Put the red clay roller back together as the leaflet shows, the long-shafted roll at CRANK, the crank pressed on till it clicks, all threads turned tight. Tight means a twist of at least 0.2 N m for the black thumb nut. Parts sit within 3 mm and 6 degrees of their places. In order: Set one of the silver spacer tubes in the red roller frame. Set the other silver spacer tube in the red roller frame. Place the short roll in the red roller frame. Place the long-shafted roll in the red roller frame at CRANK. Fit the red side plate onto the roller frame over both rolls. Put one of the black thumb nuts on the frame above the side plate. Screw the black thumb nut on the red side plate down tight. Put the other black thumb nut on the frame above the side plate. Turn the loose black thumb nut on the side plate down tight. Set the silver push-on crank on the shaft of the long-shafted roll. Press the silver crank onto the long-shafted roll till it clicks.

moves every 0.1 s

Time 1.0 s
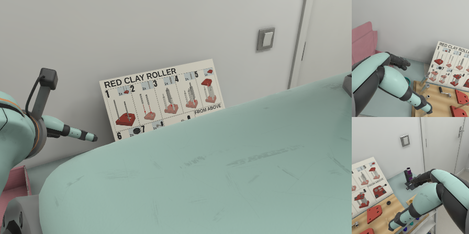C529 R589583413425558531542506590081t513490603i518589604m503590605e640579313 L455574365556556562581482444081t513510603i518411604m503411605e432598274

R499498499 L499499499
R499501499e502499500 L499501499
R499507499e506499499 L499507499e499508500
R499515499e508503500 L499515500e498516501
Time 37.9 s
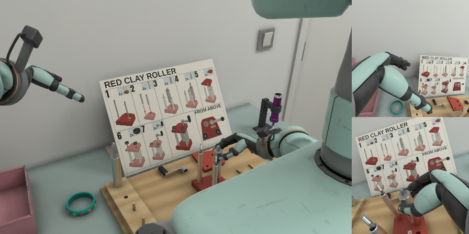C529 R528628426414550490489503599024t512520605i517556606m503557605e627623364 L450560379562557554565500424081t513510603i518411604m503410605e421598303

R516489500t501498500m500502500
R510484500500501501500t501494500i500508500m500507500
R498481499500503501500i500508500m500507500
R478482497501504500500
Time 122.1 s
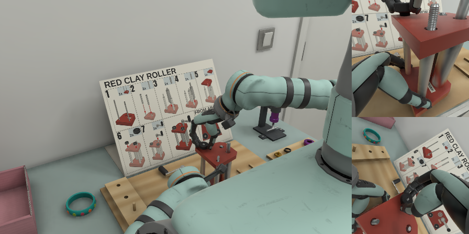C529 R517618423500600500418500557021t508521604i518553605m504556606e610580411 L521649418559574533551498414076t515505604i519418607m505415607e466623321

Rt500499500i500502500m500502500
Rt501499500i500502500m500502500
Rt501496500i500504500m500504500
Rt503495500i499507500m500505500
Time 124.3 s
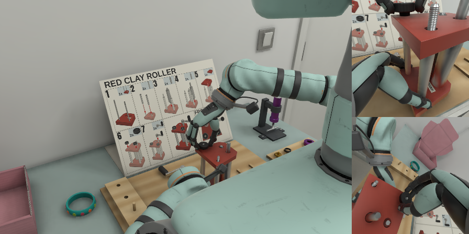C529 R517618424501600500402501482024t512520604i518557605m504555606e609579411 L521649418559573533551498414076t515505604i519418607m505415607e466623321

R499499498501546500500t501515497i499490498m500496498
R499498498500546500500t502525492i499484495m500493497
R499498499500545501500t504527489i499483493m500491496
R499497499501531501500t507526490i499483494m500490496
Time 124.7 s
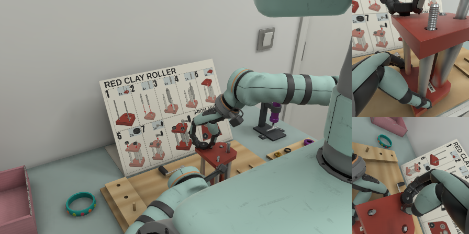C529 R517619423501600499413501549018t507523604i518553605m503555605e611577411 L521649418559574533551498414076t515505604i519418607m505415607e466623321

R499497500t509523492i499486495
R500497501501502500500t510523492
Rt511526490i499487495m501489496
R500499499500500500500t511528489i499486494m501488495
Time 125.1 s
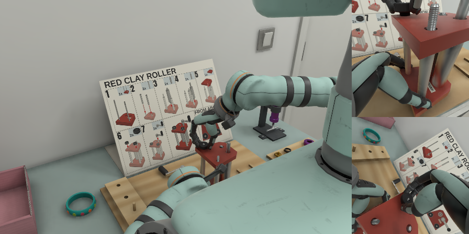C529 R517619423500600500418500558018t508523604i519552605m504555605e610578411 L521649418559574533551498414076t515505604i519418607m505415607e466623321

hold
Rt511527489
hold
Rt511526490i498486495
R500498499t505513497i498494498m500494498
R500497500t499500500i499500500m500500501
Rt499499500i500501500m500501500
R500498500t500499500i501501500m500502500
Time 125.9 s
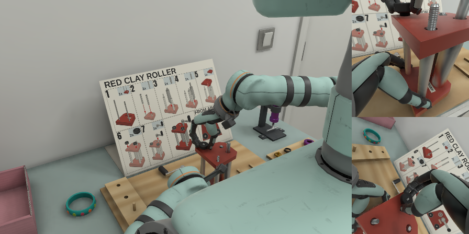C529 R517618423500600500418500557021t508521604i519553605m504556606e610577411 L521649418559574533551498414076t515505604i519418607m505415607e466623321

Rt501499499i501502499m500502499
Rt501498500i500503500m500503500
Rt502495500i499508500m500505500
Rt503496501i498508501m499504500
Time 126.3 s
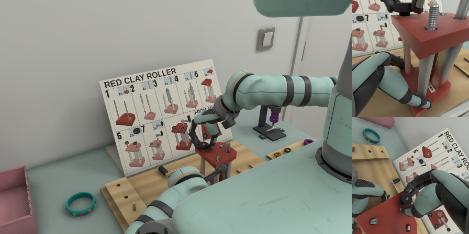C529 R517618424500600500418500558027t509519604i520557605m504560606e610577411 L521649418559574533551498414076t515505604i519418607m505415607e466623321

Ri498505500
Rt502499500
hold
Rt501501500
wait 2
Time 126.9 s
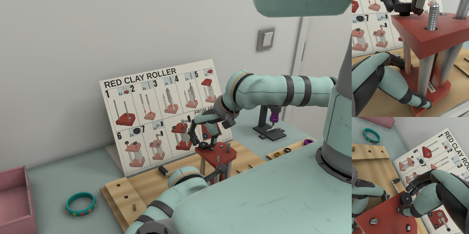C529 R517618424500600500418500558033t512517605i518562605m503562605e610577411 L521649418559574533551498414076t515505604i519418607m505415607e466623321

R500499499500488500500
R500499499500469499500
R500498499500458500500
R500498499500455501500t500501500i500501501m500499500
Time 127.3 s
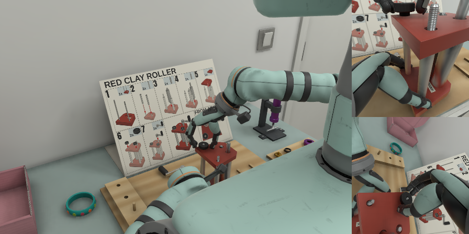C529 R517619424501600500401501513032t512517605i518562605m503562605e612576411 L521649418559574533551498414076t515505604i519418607m505415607e466623321

R500498500500454500500t500505500i500497501m500495500e488507503
R499498500500454500500i500496500
R499498499499466501500t500505500i500494500m500495500
R499498498499485501500t500505500i500494500m500494500
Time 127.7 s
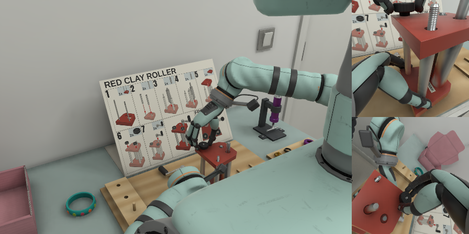C529 R517618424500600500409500458024t513521605i518558605m503557605e606579412 L521649418559574533551498414076t515505604i519418607m505415607e466623321

R500499498500508500500t500500499i500495500m500494500
R499499499500528499500i500494500m500494500
R500499499500538499500t501509498i500495499m500497499
R500499499500541500500t502522494i499488496m500494497
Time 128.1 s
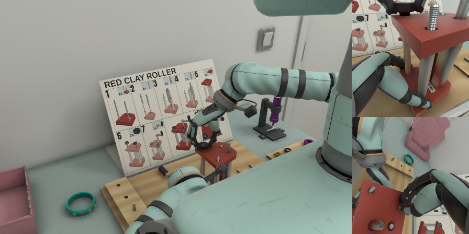C529 R517618424501600500400501499020t512522604i518555606m503553606e610577411 L521649418559574533551498414076t515505604i519418607m505415607e466623321

R500499499501541500500t504531488i499481492m501491495e508496498
R499498499501540500500t506532486i499480491m501490494
R499498499501541500500t509524491i498486494m501492496
R499498500500541500500t512523492i497487495m500491496
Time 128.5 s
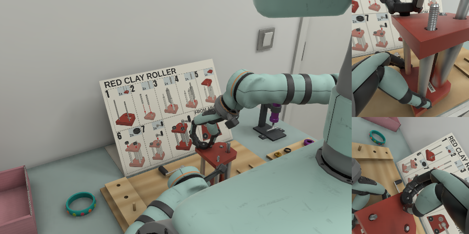C529 R517619424501600500418501557016t504525603i520552605m504555605e611575411 L521649418559573533551498414076t515505604i519418607m505415607e466623321

R499497500500530501500t515525490i496486494m499489495
R499497500501514501500t516529488i497484493m499488495
Rt517531487i497483493m500487495
Rt518531486m501488495
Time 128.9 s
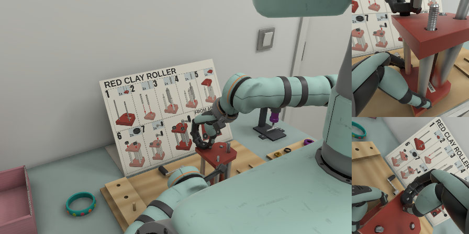C529 R517619424500600500431500572016t504524603i518552605m503554605e607576412 L521649418559574533551498414076t514505604i519418607m505415607e466623321

Rt516530487m501489495
R500497499t509515496i500492497m500495498
Rt499500500i501500500m499500500
Rt500499500i500501500m499501500
R500497499t500499500i499502500m500502500
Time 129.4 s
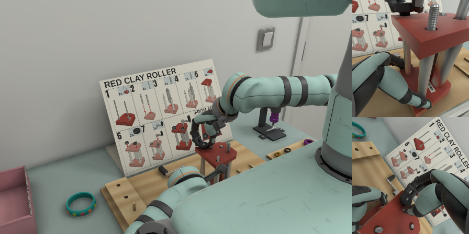C529 R517618424500600501431500572020t503522604i519554605m503555605e607576412 L521649418559574533551498414076t515505604i519418607m505415607e466623321

Rt501499500i499502500m500502500
Rt501497500i500503500m500503500
Rt505490500i500510500m500508500
Rt507492501i500512500
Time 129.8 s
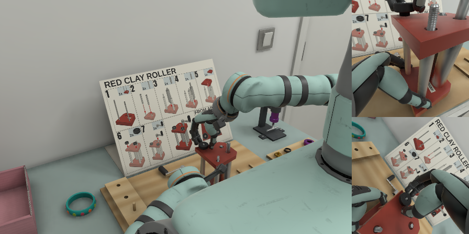C529 R517618424500600500431500572032t506516604i518561605m503561605e607576412 L521649418559574533551498414076t515505604i519418607m505415607e466623321

R500492499t507495501i500507500
R500481499i500501500
R507476502500501500500t503500500
R520478508500502499500
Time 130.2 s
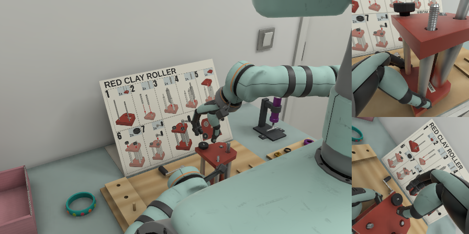C529 R519611425500600500432500573038t512514604i518564605m503564605e609571413 L521649418559573533551498414076t515505604i519418607m505415607e466623321

R532488513500503500500
R541502516500504500500
R544514514500504500500
R542523511500505500500
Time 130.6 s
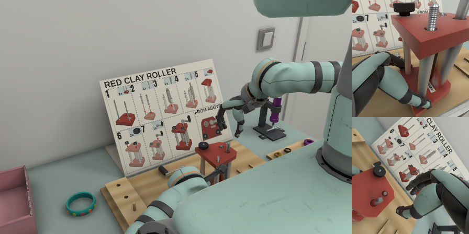C529 R537614432500600500436500577038t512514604i518564605m503564605e624566406 L521649418559574533551498414076t515505604i519418607m505415607e466623321

R540528508500505499500
R539530507500505499500
R538531506500505500500
R538532506500505500500
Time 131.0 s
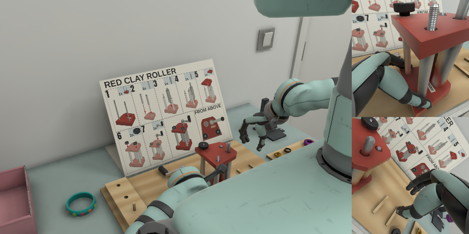C529 R555628437500600500442500582038t512514604i518564605m503564605e636565397 L521649418559574533551498414076t515505604i519418607m505415607e466623321

R538532506500505500500
R537530505500505500500
R530524504500504499500
R522517503501503499500
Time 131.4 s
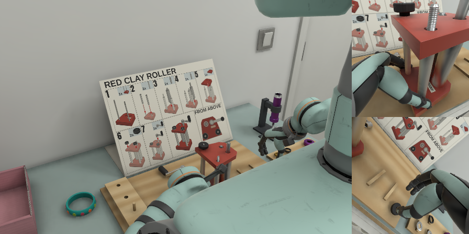C529 R570641440500600500448500585038t512514604i518564605m503564605e642564392 L521649418559574533552498414076t515505604i519418607m505415607e466623321

R513510501
hold
R500499500500500500500
hold
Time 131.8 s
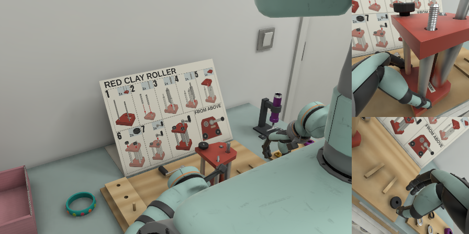C529 R572643440500600500448500586038t512514604i518564605m503564605e643565391 L521649418559574533551498414076t515505604i519418607m505415607e466623321

hold
R499502498
R499509498
R500512498
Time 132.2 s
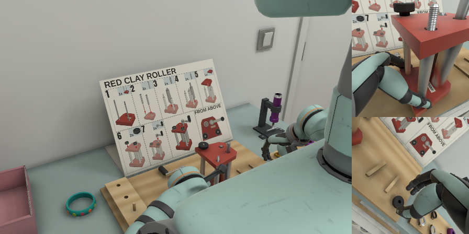C529 R572646440500600500448500586038t512514604i518564605m503564605e642566391 L521649418559574533552498414076t515505604i519418607m505415607e466623321

R500512498m500499500
R500511498t500505500i500495500m500495500
R499510499
R499506499m500495500
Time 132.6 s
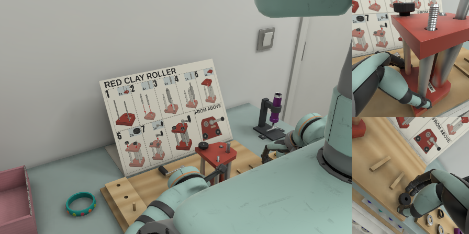C529 R572651440500600500448500586030t512517604i518560605m503560605e642571391 L521649418559574533552498414076t515505604i519418607m505415607e466623321

Rt500504500i500495500m500494500
R500499499t500504500m500494500
Rt500504500i500495500m500494500
Rt500504500i500495500m500494500
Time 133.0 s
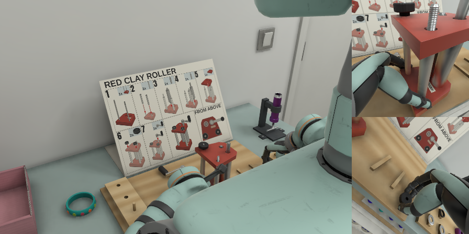C529 R572651440500600500448500586022t513520604i518556605m503554606e642572391 L521649418559574533552498414076t515505604i519418607m505415607e466623321

Rt500499500i500495500m500499499
Rt500504499i499498499m501498499
Rt501510497i499496498m501498498
Rt502516496i499494498m500496499
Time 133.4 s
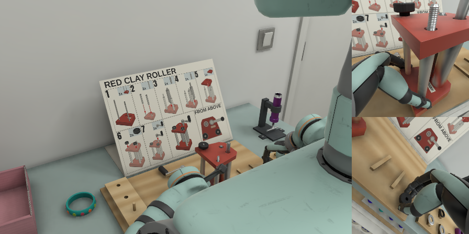C529 R572651440500600500448500586020t513521604i518554605m504553605e642572391 L521649418559574533552498414076t515505604i519418607m505415607e466623321

R499491499m500496498
R498480498500499500500t501513497i500492498m500495498
R495474496500494500500
R489472493500488500500
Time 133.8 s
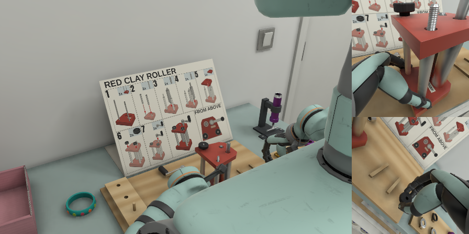C529 R570643439500600500443500582019t513522604i518555605m503553605e642566391 L521649418559574534552498414076t515505604i519418607m505415607e466623321

R486473490500485500500
R484476490500483500500
R483478490500482500500
R484479489499481500500
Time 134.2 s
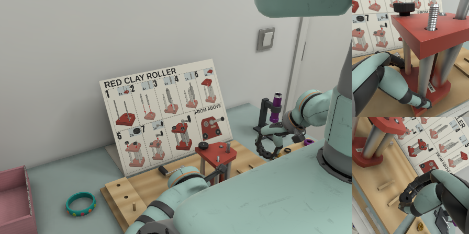C529 R563633435501600501423500564019t513522604i518555605m503553605e642559392 L521649418559574533552498414076t515505604i519418607m505415607e466623321

R484479489499481500500
R483479489500482500500
R483479489500482501500
R483479489499482500500
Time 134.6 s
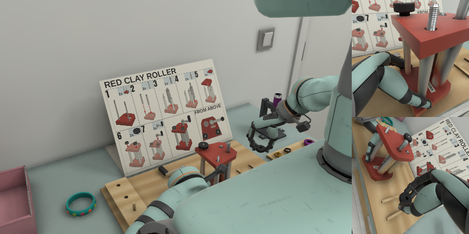C529 R556624430500600501408500540019t513522604i518555605m503553605e640555393 L521649418559574534552498414076t515505604i519418607m505415607e466623321

R483478490499482500500
R483478490500481500500
R484479489500481500500
R484479489500482500500
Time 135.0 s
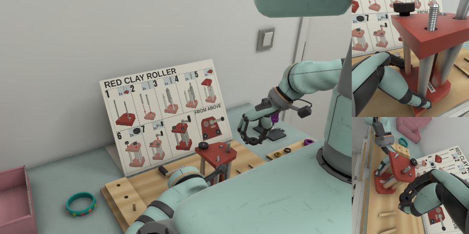C529 R549615425501600501401501512019t513522604i518555605m503553605e638555395 L521649418559574534552498414076t515505604i519418607m505415607e466623321

R483480489500482500500
R483480489499482500500
R482481489499482500500
R481483488500482500500
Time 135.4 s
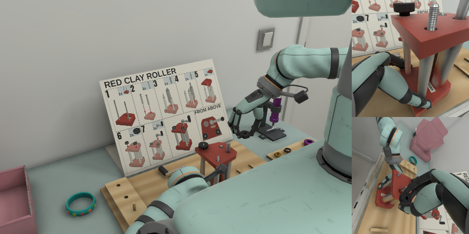C529 R542607420501600500401501484019t513522604i518555605m503553605e633557400 L521649418559574534552498414076t515505604i519418607m505415607e466623321

R478488486500482500500
R474494485499482500500
R471502483499483500500
R468511481500484501500
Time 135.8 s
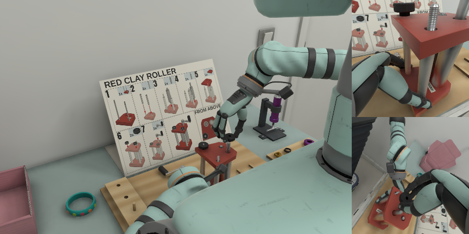C529 R530607413501600500409501458019t513522604i518555605m503553605e622563407 L521649418559574533552498414076t515505604i519418607m505415607e466623321

R473516484500487501500
R484517490500493500500
R494512495
R498504497
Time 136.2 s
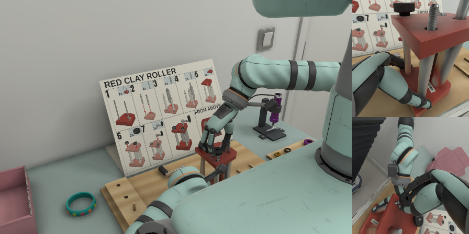C529 R524613410500600500414500450019t513522604i518555605m503553605e614569411 L521649418559574534552498414076t515505604i519418607m505415607e466623321

hold
hold
R500499499
R502500499
R503502499500499500500
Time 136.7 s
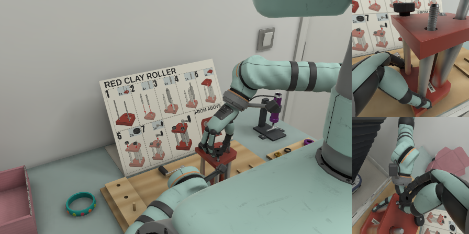C529 R525614410500600500414500450019t513522604i518555605m503553605e614570411 L521649418559574534552498414076t515505604i519418607m505415607e466623321

R502503499
R500504499
R500504499
R500504499
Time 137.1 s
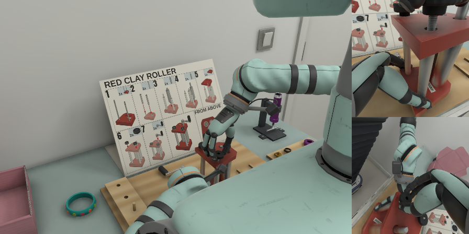C529 R525616410500600500414500449019t513522604i518555605m503553605e615571410 L521649418559574534552498414076t515505604i519418607m505415607e466623321

R499503499
R499501499
hold
hold
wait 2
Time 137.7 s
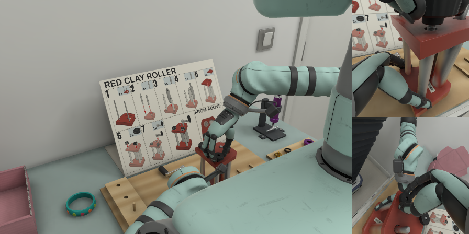C529 R525617410500600500414500449019t513522604i518554605m503553605e615572410 L521649418559574534552498414076t515505604i519418607m505415607e466623321

R500499499501523500500
R500499499501547499500t500512497m500496499
R500499499500553500500t501511497
R500500499500553500500
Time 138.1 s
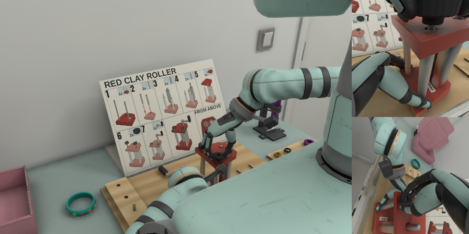C529 R525617410501600500400501502019t511522604i518554605m503553605e620567408 L521649418559574534552498414076t515505604i519418606m505415607e466623321

R500500499501554500500i499493498
R499499499501555501500t503510498
R499499500501555501500
R499499500501555500500t502507498i499494498m501497499
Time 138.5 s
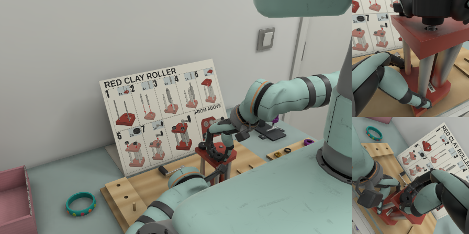C529 R525617410500600499434501575019t512522604i518554605m503553605e613570411 L521649418559574534552498414076t515505604i519418606m505415607e466623321

R499499499501554499500t500503500i500498500m500499500
R498498499502546499500t499500500i500501500m500501500
R498499499501508499500t500499500i500501500m500501500
R499499498500468499500t501499500i500502500m500502500
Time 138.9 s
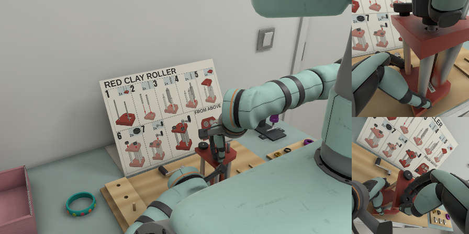C529 R525617410500600499481501598022t510520604i518555605m503555606e599569416 L521649418559573534552498414076t515505604i519418607m505415607e466623321

R502499498500450500500t501498500i500503500m500502500
R501499499500445501500t501495500i500506500m500506500
R500499499500445500500t501497500m500507499
R499498499500445501500m501505499
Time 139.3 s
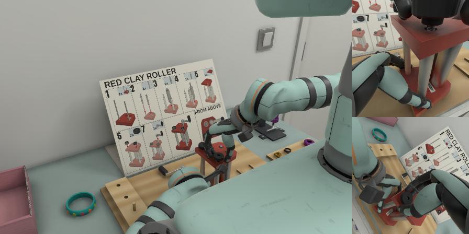C529 R525618410502600500416502555031t512517604i518561605m503560606e617570409 L521649418559574534552498415076t515505604i519418606m505415607e466623321

R499498500500445501500t501500500i500501500
R500497501500446502500t501504500i500497500m501497500
R500497501499447501500t501505500i500495500m500496500
R499498500499454501500t500505500i500495500m500496500
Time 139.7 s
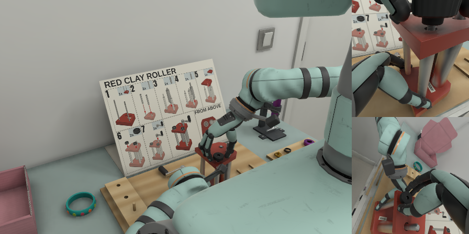C529 R526618410501600501403502475027t513520604i518559605m504560605e618568409 L521649418559574534552498414076t515505604i519418606m505415607e466623321

R498498499499492501500t500504500i500495500m500495500
R499498499500533500500t500504500i500494500m500496500
R500499498500550500500t500499500i500494500m500496500
R500499497500553500500i500500499m500495500e503498498
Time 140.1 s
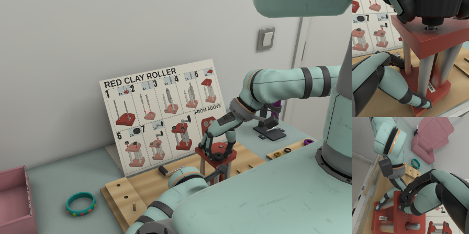C529 R525618410501600500400501502021t511521605i518555606m504555605e620566408 L521649418559574534552498415076t515505604i519418606m505415607e466623321

R499499498500554500500
R498499500501555501500t501504500i499495499m500499500
R499498500501554501500t501509499i499492499m500498499
R499498500501554500500t501510498i499491499
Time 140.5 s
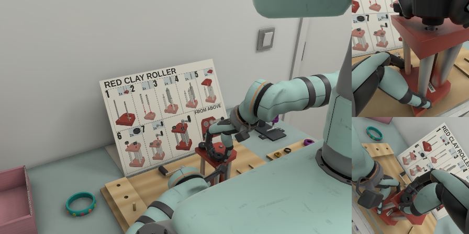C529 R525618410500600499434501575021t512521605i518554606m504555606e613570411 L521649418559573534552498415076t515505604i519418607m505415607e466623321

R499499500501555499500t501506499i500496499m500499499
R499498500502547499500t500500499i500503499m500503499
R499498499502508499500t500496500i500507500m500506500
R500498498500467499500t501495500i500508500m500506500
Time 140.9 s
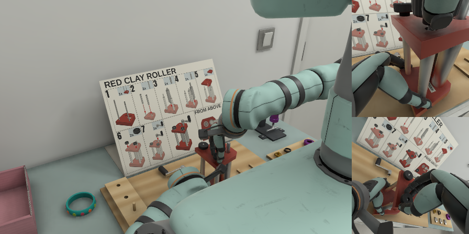C529 R524618410500600500480500598024t512521604i518556605m504558605e598569416 L521649418559573534552498414076t515505604i519418607m505415607e466623321

R502499499500450499500
R502499500501446500500i500502500
R500499499500445501500t500499500
R499498499499445501500 Lt491455496m501518500
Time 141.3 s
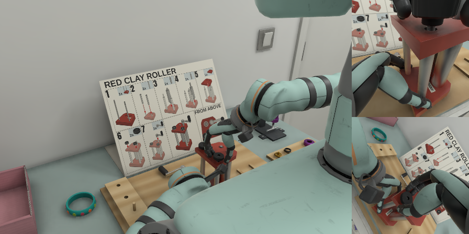C529 R525618410502600500416502555032t513517605i518562606m504562605e617570409 L521649418559574534552498415076t515505604i519418606m505415607e466623321

R499497500500445501500
R500498501500446501500t500504500i500496500m500497500
R500498501499447501500t500506500i500494500m500495500
R499498500498450501500i500494500m500495500
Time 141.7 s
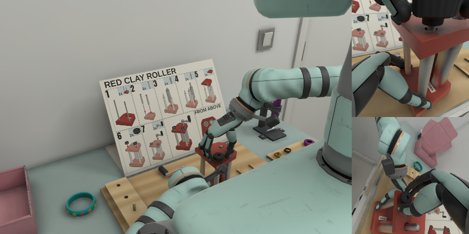C529 R526618410501600501403502475027t513520605i518559606m504560605e619568409 L521649418559574534552498415076t514506604i519418607m505416607e466623321

R498497499499468501500t500505500i500494500m500495500
R499498498499489501500t499500500i500499500m500495500
R500498498m500495500
Rt500500499m500495499
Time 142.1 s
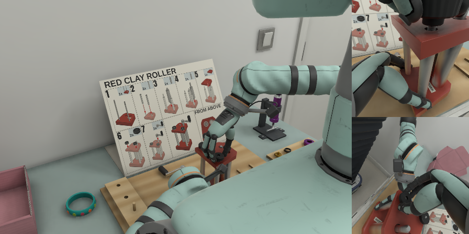C529 R525617410500600500414500449022t512520605i518556606m504554606e615570410 L521649418559574534552498415076t515506604i519418607m505416607e466623321

R499499499500504500500t500504499i500496499m500499499
R499500499500523499500t501509498i499493498m500498498
R500499498501543499500t501508499i499494499m500499499e517489492
R501499497501552500500t502508499
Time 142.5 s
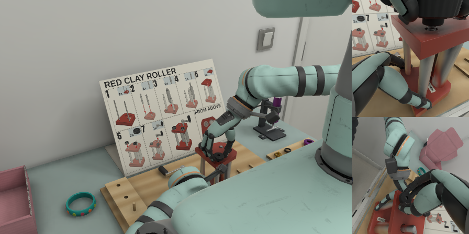C529 R525618410501600500402501481020t512521604i518555605m503553605e619567409 L521649418559574534552498415076t514506604i519418607m505416607e466623321

R500499497500554500500t502508499i500494499m500498500
R499499497500554500500t503509498i500493498m500497499
R498499498501554501500t503510498i500492498m500496499
R498499499501554501500t504511497i499491497
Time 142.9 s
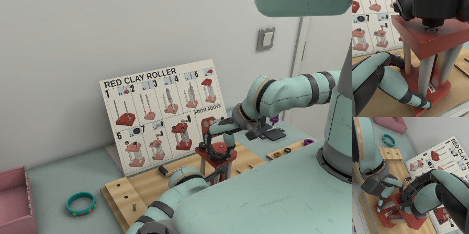C529 R525618410501600499420501560020t511522605i518555606m503554605e617568410 L521649418559574534552498415076t514506604i519418607m506416607e466623321

R499499499501554500500t503509498i499493498 Lt492454496
R499499498501554499500t501503500i500498500m500499500
R498498498501547499500t499499500i500501500m500501500
R498498498501508499500t499498500i500501500m500502500
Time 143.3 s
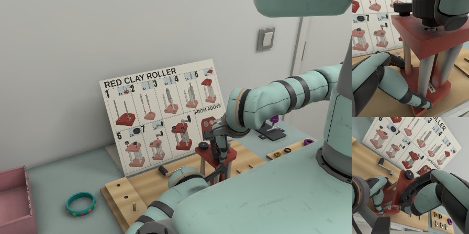C529 R525618410499600499486501599021t510522605i518556606m503555606e597568416 L521649418559574534552498415076t514506604i519418607m506416607e466623321

R499499498501467499500t501498500i500502500m500502500
R502499499500450499500t501498500i500502500m500502500
R502499499500446500500t501495500i500506500m500505500
R500499498500445501500t501497500i500505499m501505499
